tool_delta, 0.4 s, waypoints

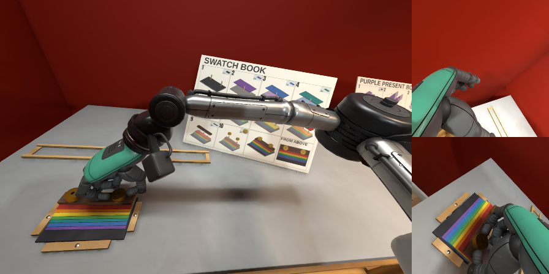R -141 284 160, 0 100 0, -96 0 -27, 16, tips 17 25 106, 17 69 108, 6 44 74, -10 40 66, -21 39 59. L -335 -81 -134, 20 36 91, 98 -10 -18, 96, tips 15 12 123, 21 -106 124, 4 -106 125, -13 -107 122, -28 -104 102. Base. Head -20 14. Camera 306, 7 57 82, 99 -13 0

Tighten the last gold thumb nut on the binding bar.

R501499499500500500495t501504500i501496500m500500499r500500500l500500500 L500500500 B500500500 E501500
